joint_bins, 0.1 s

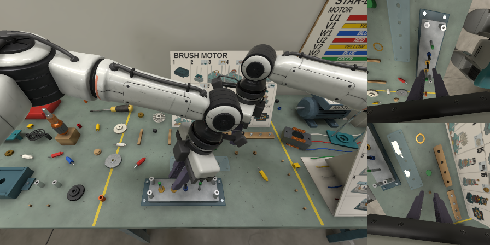R joints 82 37 -84 98 84 -95 -1, 465 -174 97, -3 -4 -100, 88 -47 0, 28. L joints 95 1 -103 98 101 -96 22, 321 22 94, -10 34 -93, -96 -28 0, 22. Torso joints 376. Base. Head 0 48. Camera 148 -2 524, 67 0 -74, 0 -100 0

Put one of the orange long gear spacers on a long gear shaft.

128 110 127 115 133 124 160 57 131 148 126 146 124 132 128 80 127 128 128 128 128 128
